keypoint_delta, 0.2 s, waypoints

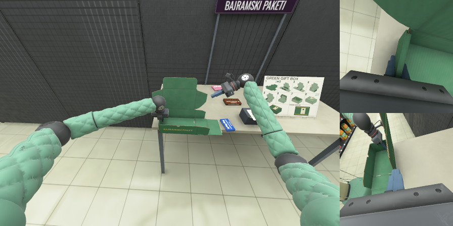R 294 449 746, -84 55 4, 6 0 100, 0. L -63 619 690, 2 94 33, 100 -1 -6, 10. Base. Camera 643, 0 63 78, 100 0 0

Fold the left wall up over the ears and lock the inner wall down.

R492537503524531501524531501 L499506499495499502504499501 B500500500
